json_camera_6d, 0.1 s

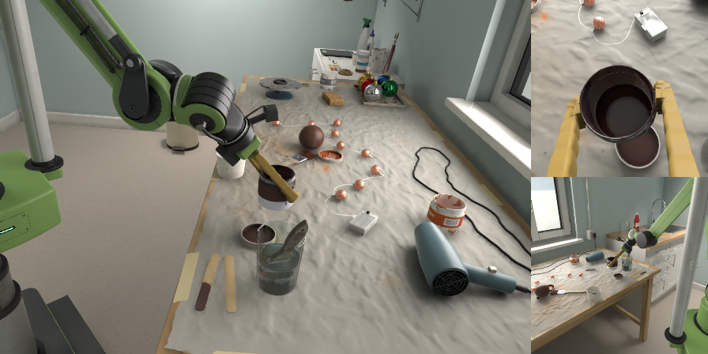R 26 16 844, 47 54 70, 55 44 -71, 81. Camera 530, 7 -88 -48
{"arm": {"position": [0.026, 0.016, 0.844], "rotation": [0.691, -0.717, 0.092, 0.554, 0.443, -0.705], "gripper": 0.081}}

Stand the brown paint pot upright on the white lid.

{"arm": {"position": [0.031, 0.021, 0.835], "rotation": [0.712, -0.700, 0.060, 0.503, 0.448, -0.739], "gripper": 0.076}}
